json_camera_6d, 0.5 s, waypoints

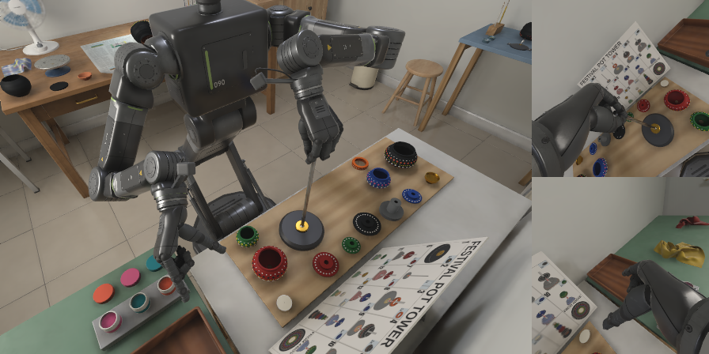R -123 185 543, 65 73 22, -51 63 -59, 68, tips 15 -9 124, 15 103 125, 6 44 74, -10 40 66, -21 39 59. L 101 -41 626, 0 69 73, -45 -65 61, 0, tips 12 -43 124, 20 -47 123, 7 -44 70, -10 -41 62, -21 -40 56. Base. Camera 1515, -1 -68 -73
{"right": {"position": [-0.123, 0.185, 0.543], "rotation": [0.569, -0.266, -0.778, -0.508, 0.630, -0.587], "gripper": 0.068, "thumb": [0.015, -0.009, 0.124], "index": [0.015, 0.103, 0.125], "middle": [0.006, 0.044, 0.074], "ring": [-0.010, 0.040, 0.066], "little": [-0.021, 0.039, 0.059]}, "left": {"position": [0.101, -0.041, 0.626], "rotation": [-0.891, 0.332, -0.310, -0.455, -0.646, 0.613], "gripper": 0.000, "thumb": [0.012, -0.043, 0.124], "index": [0.020, -0.047, 0.123], "middle": [0.007, -0.044, 0.070], "ring": [-0.010, -0.041, 0.062], "little": [-0.021, -0.040, 0.056]}, "base": [0.000, 0.000, 0.000]}

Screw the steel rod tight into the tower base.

{"right": {"position": [-0.122, 0.186, 0.543], "rotation": [0.570, -0.265, -0.778, -0.508, 0.630, -0.587], "gripper": 0.068, "thumb": [0.015, -0.009, 0.124], "index": [0.015, 0.102, 0.125], "middle": [0.006, 0.044, 0.074], "ring": [-0.010, 0.040, 0.067], "little": [-0.022, 0.039, 0.059]}, "left": {"position": [0.104, -0.039, 0.626], "rotation": [-0.890, 0.333, -0.311, -0.456, -0.645, 0.613], "gripper": 0.000, "thumb": [0.007, -0.036, 0.124], "index": [0.023, -0.059, 0.125], "middle": [0.007, -0.044, 0.069], "ring": [-0.010, -0.041, 0.061], "little": [-0.021, -0.040, 0.057]}, "base": [0.000, 0.000, 0.000]}
